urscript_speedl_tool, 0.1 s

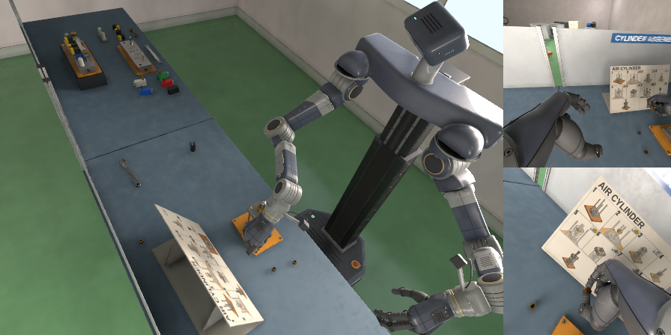R 129 999 498, 0 100 -1, -72 -1 -70, 2, tips 18 34 106, 18 58 108, 7 43 68, -10 40 60, -21 40 54. L 441 810 272, -43 79 44, 71 0 71, 69, tips 15 -4 125, 24 -89 125, 6 -88 125, -10 -40 66, -21 -39 60. Base. Camera 1122, 9 76 65, 99 -11 0

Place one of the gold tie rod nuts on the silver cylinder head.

speedl(in_tool([-0.097, -0.079, -0.183, 0.00, -0.04, -0.82]), a=5) # right
rq_move(255) # right
set_thumb([0.000, 0.000, 0.000]) # right
set_index([0.000, 0.000, 0.000]) # right
set_middle([0.000, 0.000, -0.014]) # right
set_ring([0.000, 0.005, -0.013]) # right
set_little([-0.002, 0.007, -0.011]) # right
speedl(in_tool([-0.003, -0.001, -0.001, 0.00, 0.00, 0.00]), a=5) # left
rq_move(70) # left
set_thumb([0.000, 0.000, 0.000]) # left
set_index([0.000, 0.000, 0.000]) # left
set_middle([0.000, 0.000, 0.000]) # left
set_ring([0.000, 0.000, 0.000]) # left
set_little([0.000, 0.000, 0.000]) # left
set_base([0.000, 0.000, 0.00])
